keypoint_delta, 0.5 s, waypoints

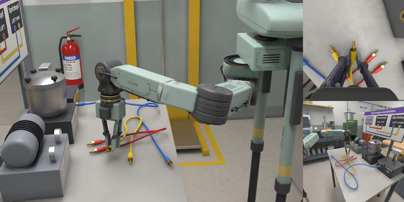R -151 599 1094, -3 100 -9, -93 0 38, 15. Base. Camera 1503, -1 38 92, 100 3 0

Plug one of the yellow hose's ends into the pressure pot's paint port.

R495498505479500504511500500 B500500500
